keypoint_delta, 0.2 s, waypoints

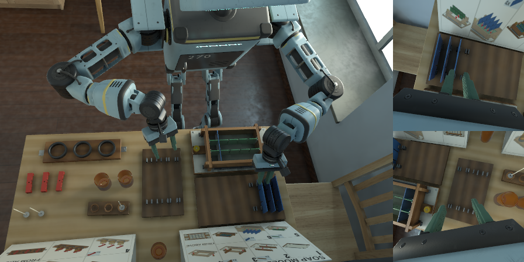R -9 953 404, 22 91 -36, -86 0 -51, 60. L 368 1006 322, 4 91 -41, -100 0 -9, 20. Base. Camera 1914, 10 88 46, 99 -11 0

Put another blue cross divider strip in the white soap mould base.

R500500500 L509516483501500499501500499 B500500500
